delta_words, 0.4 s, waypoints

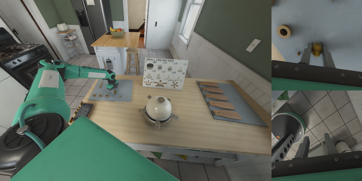R 581 379 -199, 0 100 0, 86 0 -52, 38. L -215 657 635, 1 100 0, 55 0 83, 26. Base. Head 30 45. Camera 680, 0 71 71, 100 0 0

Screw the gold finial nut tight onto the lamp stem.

R right 0 tipaway 0 L up 15 close 26 B500500499 E498500
